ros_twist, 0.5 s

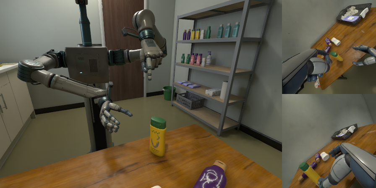R 612 172 121, 59 76 -26, 80 -60 7, 81, tips 15 0 122, 21 95 122, 3 96 123, -12 96 120, -28 95 102. L 547 283 283, -15 -1 -99, -98 -12 15, 0, tips 33 -78 94, 29 -110 116, 5 -29 74, -8 -26 68, -19 -28 65. Camera 1097 134 393, -92 21 -33, 22 98 0

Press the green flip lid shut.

finished: true
